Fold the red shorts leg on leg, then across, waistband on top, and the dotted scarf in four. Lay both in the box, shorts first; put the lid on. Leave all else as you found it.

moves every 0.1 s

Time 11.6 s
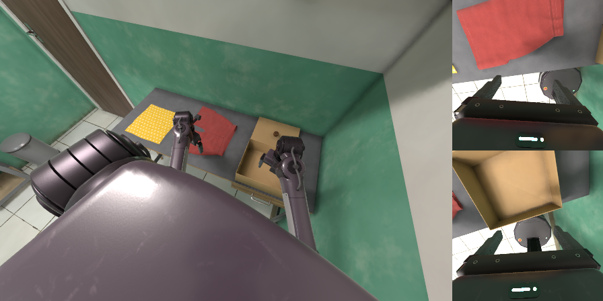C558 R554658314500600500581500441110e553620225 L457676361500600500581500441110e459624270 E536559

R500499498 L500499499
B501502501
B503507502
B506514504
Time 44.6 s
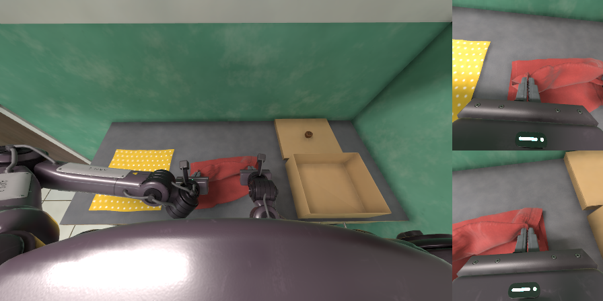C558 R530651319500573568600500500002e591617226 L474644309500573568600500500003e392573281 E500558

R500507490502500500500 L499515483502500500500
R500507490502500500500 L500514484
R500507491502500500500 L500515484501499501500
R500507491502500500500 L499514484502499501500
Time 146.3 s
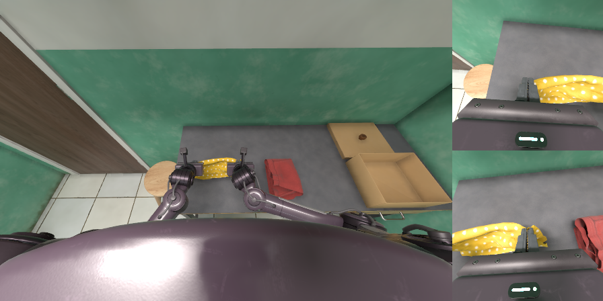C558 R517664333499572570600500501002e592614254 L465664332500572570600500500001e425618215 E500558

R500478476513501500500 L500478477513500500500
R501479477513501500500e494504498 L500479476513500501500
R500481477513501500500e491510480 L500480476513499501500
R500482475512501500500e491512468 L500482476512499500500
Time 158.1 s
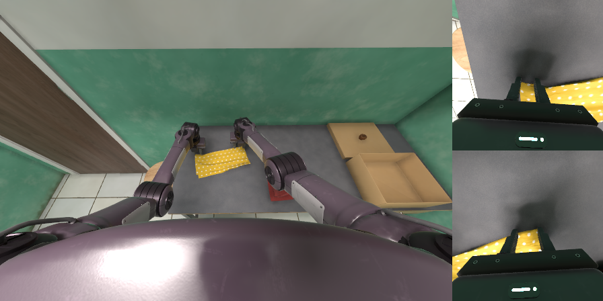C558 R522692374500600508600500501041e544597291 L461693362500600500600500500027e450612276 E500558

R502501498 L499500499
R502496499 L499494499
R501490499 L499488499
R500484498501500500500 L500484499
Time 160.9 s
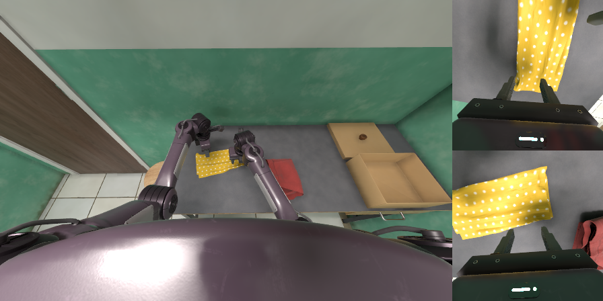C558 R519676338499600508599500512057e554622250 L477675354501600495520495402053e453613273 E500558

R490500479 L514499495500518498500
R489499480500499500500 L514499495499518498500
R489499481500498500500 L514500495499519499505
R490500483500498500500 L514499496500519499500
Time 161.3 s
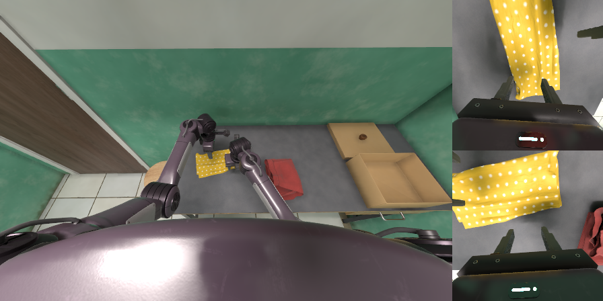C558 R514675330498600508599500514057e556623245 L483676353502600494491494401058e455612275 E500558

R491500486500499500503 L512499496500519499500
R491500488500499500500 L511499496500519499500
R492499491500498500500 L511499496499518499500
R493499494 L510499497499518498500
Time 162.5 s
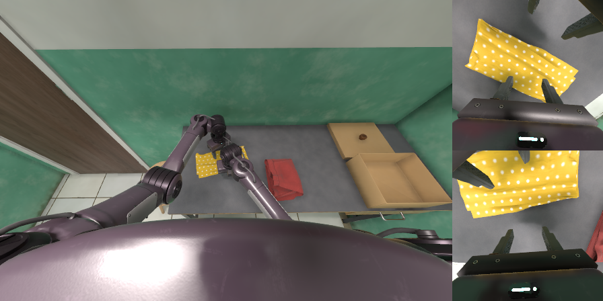C558 R506676323498600507598500518060e556624243 L495676351502600491420497439061e457605283 E500558

R496500498 L506500498499518498500
R496501498 L506500498500518498500
R497501498500499499500 L505500498500519498500
R497501498 L504500498500518498500
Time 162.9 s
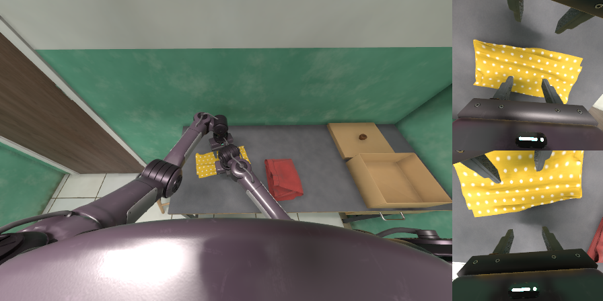C558 R504677323499600507598500519060e556624243 L498677350502599490405499468061e457602287 E500558

L504500498500517499500
R499500499 L502500498500510499500
L501498499500503499500
hold
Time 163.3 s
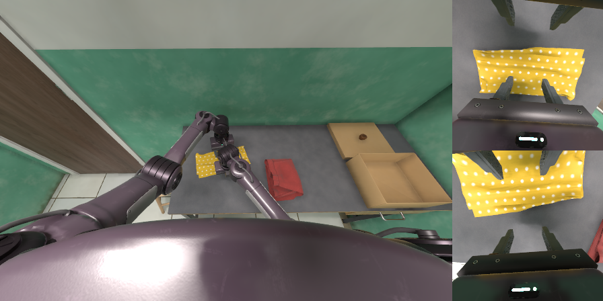C558 R504677323499600507598499519060e556624244 L498677350502599489402500480061e457600289 E500558

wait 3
L500499497
hold
R500499499
hold
hold
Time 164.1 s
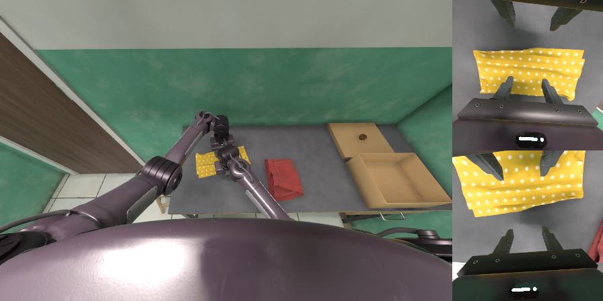C558 R504677323499600507598500519060e556624244 L498677350502599489402500480061e457600289 E500558

B503501500
B513504501
L500499499 B524508502
R499501503499500500500 B530510502
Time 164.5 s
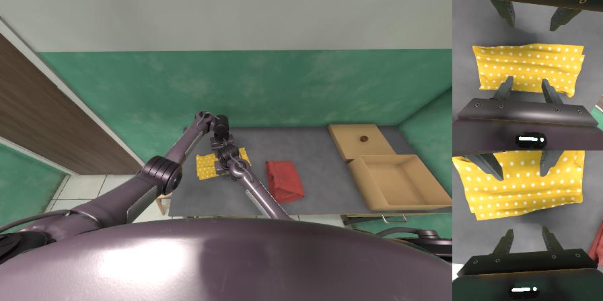C557 R504677324499600508598500519060e554624247 L498676351502599490402500480061e457600291 E500558

B529510502
B521507502
hold
hold
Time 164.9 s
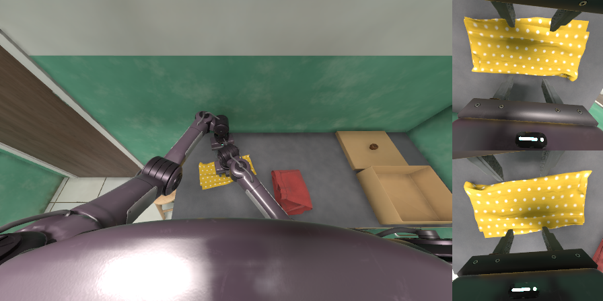C558 R505677321499600506598500519060e557623240 L499677348503599489402500480061e459600285 E500558

hold
hold
hold
hold
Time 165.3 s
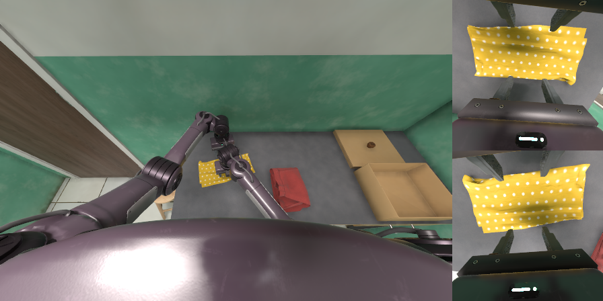C558 R504677324499600507598500519060e555624245 L498677350502599489402500480061e457600290 E500558

hold
hold
hold
hold
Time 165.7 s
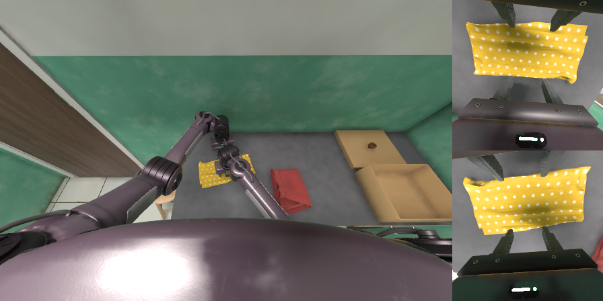C558 R504677323499600507598500519060e555623243 L499677349502599489402500480061e458600288 E500558

R501507499 L501506498
R502514499 L502514499
R502515499 L502516499
R503515498 L502514498
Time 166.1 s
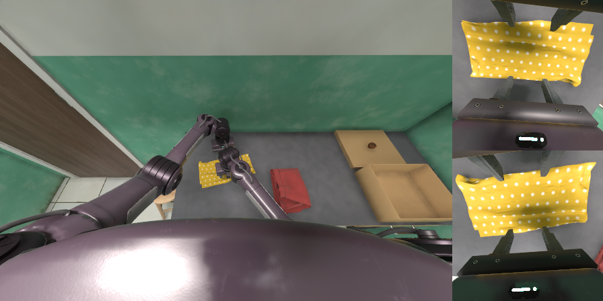C558 R505682323499600506598500519060e555624243 L499682349502599489402500480061e458600289 E500558

R502513498 L502512497
R502512498 L502511497501501500500
R501510498 L502510498
R501510498 L501509498
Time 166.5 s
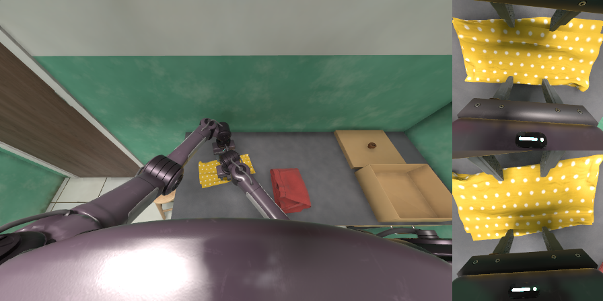C558 R506688322499600506598500519060e555624243 L500688349502599490402500481061e458600289 E500558

R501508499 L500507498
R501506499 L500506498
R500504500 L500504498
R500504499 L499503498
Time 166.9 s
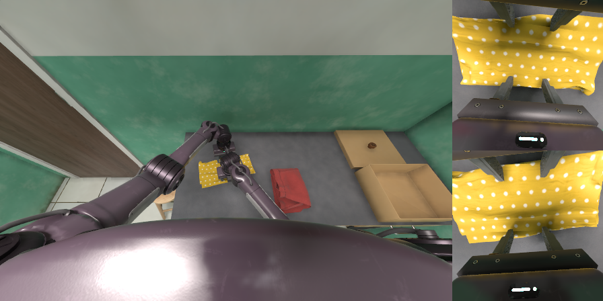C558 R506690322499600507598500519060e555624243 L500691349502599490402500481061e459599289 E500558

R500505499500500500497 L499503499500500500497
R500506499500500500509 L500503499500500500496
R499506499500500501500 L500502499500500500509
R499505498 L500501499
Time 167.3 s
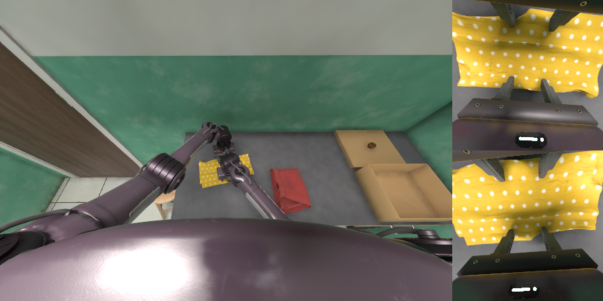C558 R506692323499600507598500519057e555624244 L500692349502599490402500481057e460598290 E500558

R499501498 L499500499
L499501498
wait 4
R500501499500500500493 L500501498500500500493
hold
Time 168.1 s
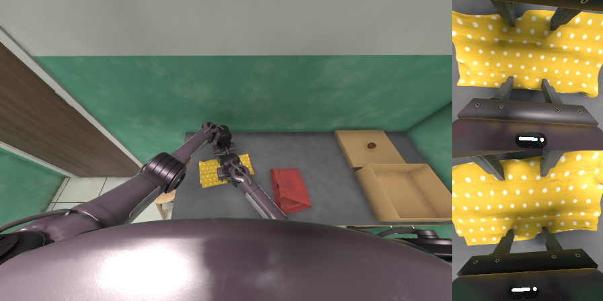C558 R506692323499600507598500519059e555624244 L500692350502599490402500481059e460598290 E500558

R501501499500500500493
L499501498500500500504
hold
hold
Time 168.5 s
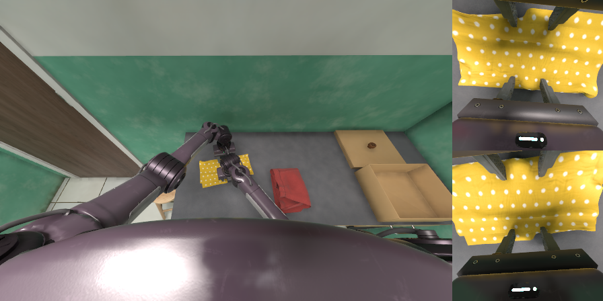C558 R506692323499600507598500519053e555624243 L500692350502599490402500481053e460598290 E500558

R500501499499500500494 L499501497500500500494
hold
R500501499500500500494 L499501497500500500493
L499501497500500500504
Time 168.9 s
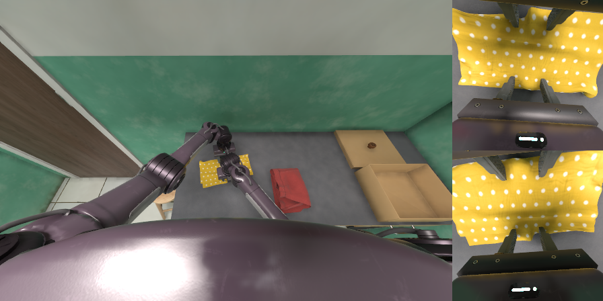C558 R506692323499600507598500519047e555624244 L500692350502600490402500482050e460598290 E500558

hold
hold
R500501499500500500493 L499501498499499500493
hold
L499501497500500500500
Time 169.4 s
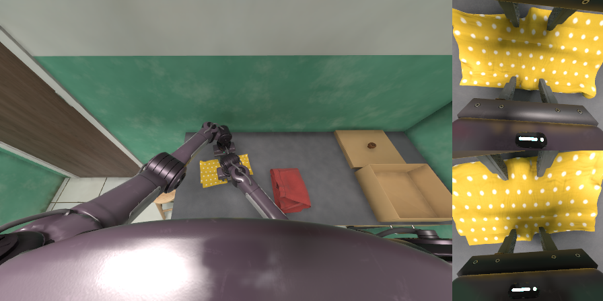C558 R506692323499600507598500519047e555624244 L500692350502599490402500481047e460598290 E500558

R501501499500500500504 L499501497500500500504
hold
hold
R500501499500500500494 L499501498500500500494
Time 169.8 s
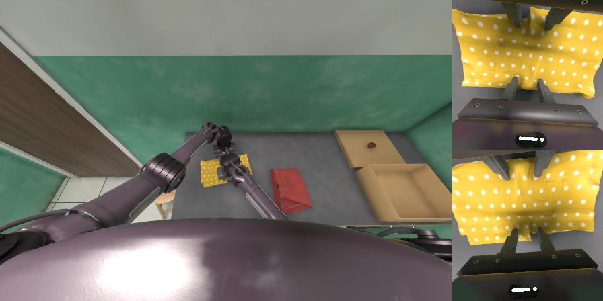C558 R506692323499600507598500519041e555624243 L500692350502599490402500481041e460598290 E500558

hold
R500501499500500500493 L499501498500500500493
R500501499500500500504
hold
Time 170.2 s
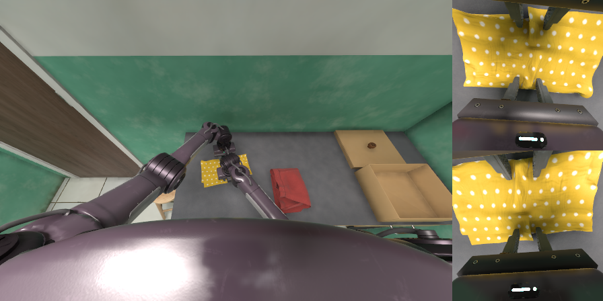C558 R506692323499600507598500519034e555624244 L500692350502600490402500481035e460598290 E500558

hold
R500501499500500500495 L499501497499500500494
hold
R501501499500500500494
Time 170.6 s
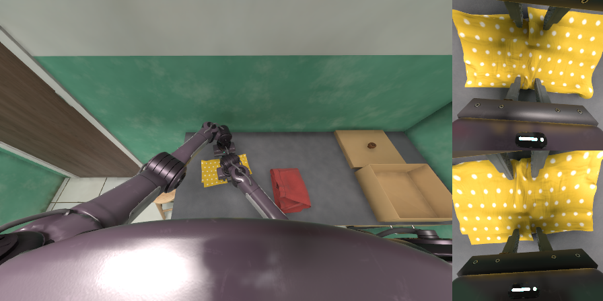C558 R506692323499600507598500519030e555624243 L500692350502599490402500481029e460598290 E500558

hold
hold
hold
R500501499500500500493 L499501497500500500494
hold
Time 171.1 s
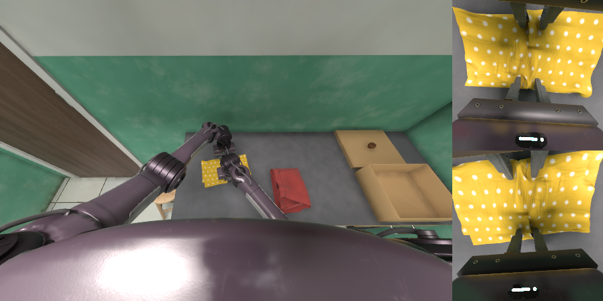C558 R506692323498600507598500519023e555624243 L500692350502599490402500481029e460598290 E500558

hold
hold
R500501499500500500494 L499501497500500500493
hold
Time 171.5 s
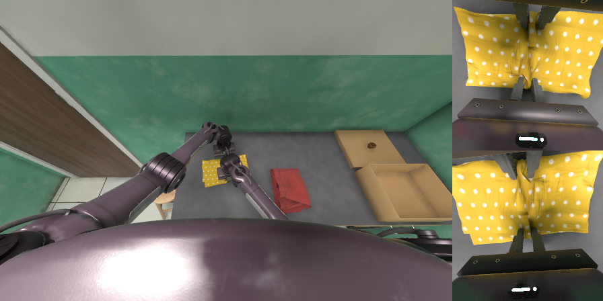C558 R506692323498600507598500519017e555624243 L500692350502600490402500482017e460598290 E500558

hold
R500501498500500500494 L499501497499499500494
hold
L499501497500500500500
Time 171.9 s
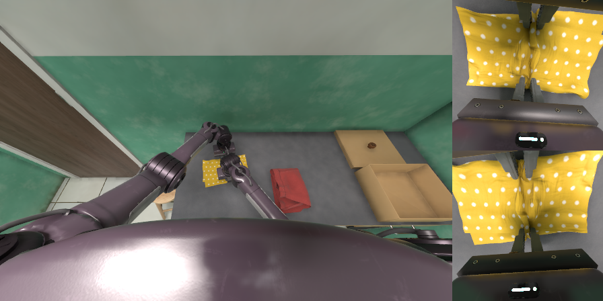C558 R506692323498600507598500519011e555624243 L500692350502599490402500481012e460598290 E500558

hold
R500501499499500499496 L499501497500500500496
hold
R501501499500500500500
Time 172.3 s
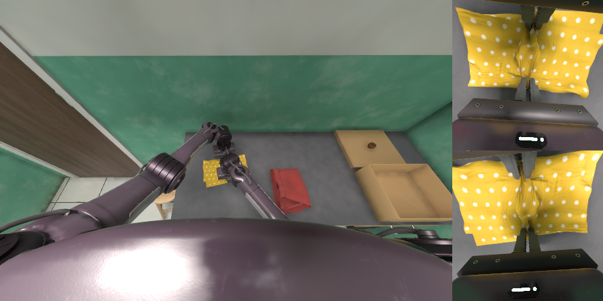C558 R506692323499600507598500519005e555624244 L500692350502600490402500481006e460598290 E500558

hold
R501501499500500500495 L499501498500500500495
hold
hold
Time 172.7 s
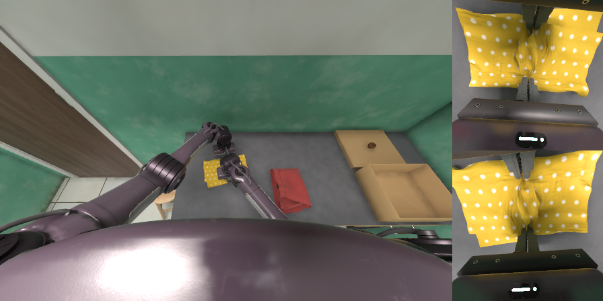C558 R506692323498600507598500519002e555624243 L500692350502600490402500481003e460598290 E500558

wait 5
R501500499 L499499497
R501498499 L499497497
R501496499 L499495498
R501494499 L500493499
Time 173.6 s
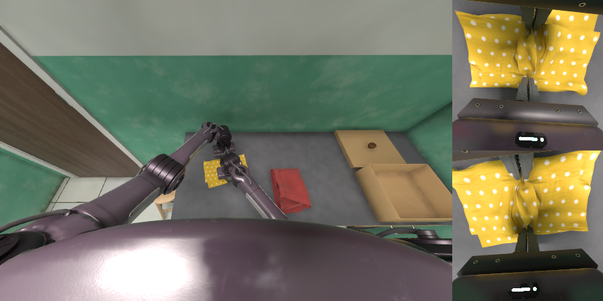C558 R506692322499600507598500519002e555624243 L500692349502599490402500481002e459599289 E500558

R500493498 L500492498
R500492498 L499492498
R500491499 L499491498
R500490500 L500490499
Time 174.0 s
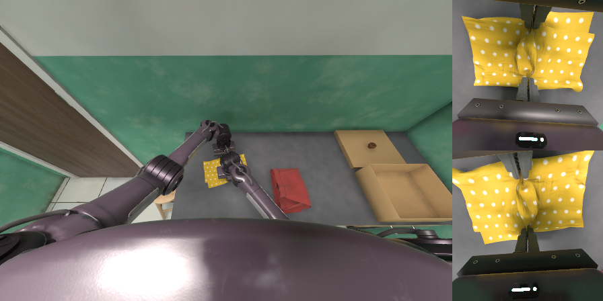C558 R506688322499600507598500519002e556624243 L500688349502600490402500481002e458600289 E500558

R500489500 L500489499
R500489499 L500488498
R500488499 L500487498
R500486499 L500486498
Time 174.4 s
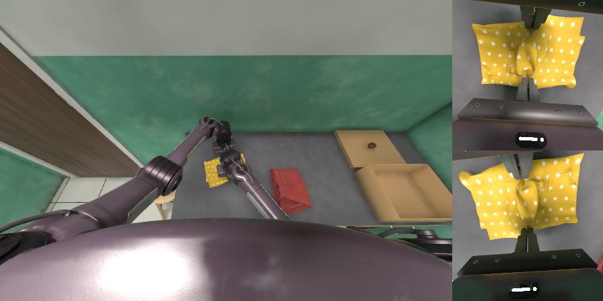C558 R506684322499600507598500519002e556624242 L500684349502600490402500481002e458600288 E500558

R500485499 L500485499
R500484499 L499484499
R500484499 L500483499
R500483499 L500482498
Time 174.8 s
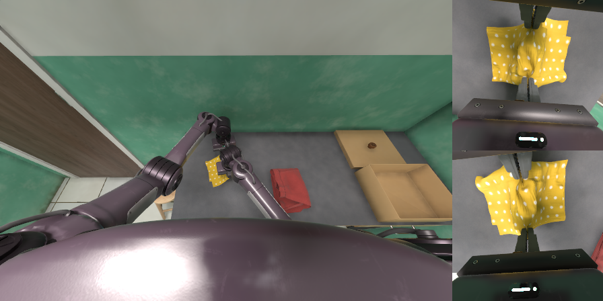C558 R506677322499600507598500519002e556624242 L500677349502600490402500481002e458600288 E500558

R500481499 L500481498e505498501
R500480499 L500480499e508500499
R500480499 L500479499e511500497
R500480499 L500479498e512499497
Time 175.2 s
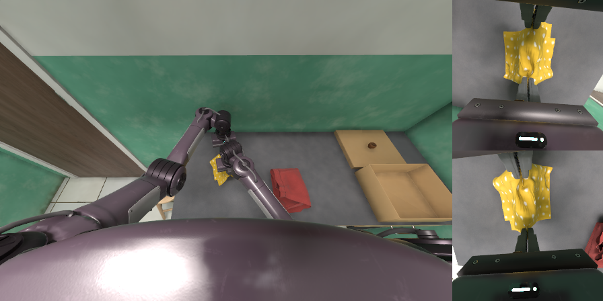C558 R506668322499600507598500519002e556624243 L500668349502599490402500481002e461601287 E500558

R500487499 L499487498e508498499
hold
hold
hold
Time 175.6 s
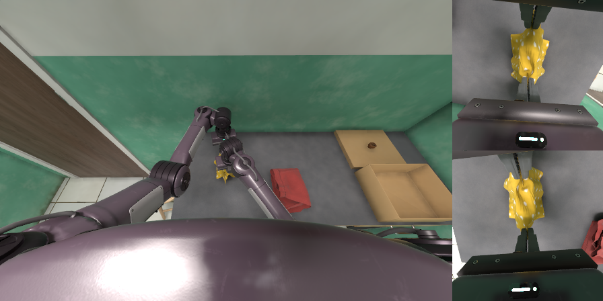C558 R506665322499600507598500519002e556624244 L500665349502599490402500481002e463601287 E500558

hold
hold
R499500498 L499499498
hold
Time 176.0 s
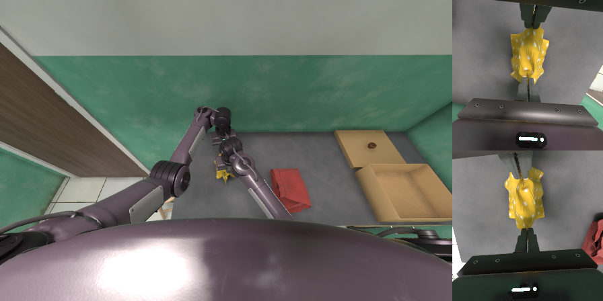C558 R506665322499600507598500519002e556624243 L500665349502599490402500481002e463601286 E500558

hold
L499498498
hold
hold
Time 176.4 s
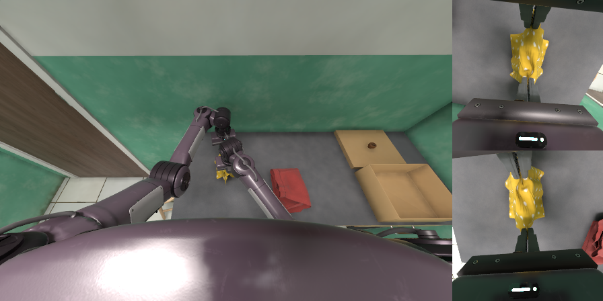C558 R506665322499600507598500519002e556624243 L500665349502599490402500481002e463601286 E500558

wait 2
R500498499 L500498499
R500494499e498494502 L500494499e499493502
R500487499e498486502 L500486498e499485502
R499479499e498480502 L499478498e499479502
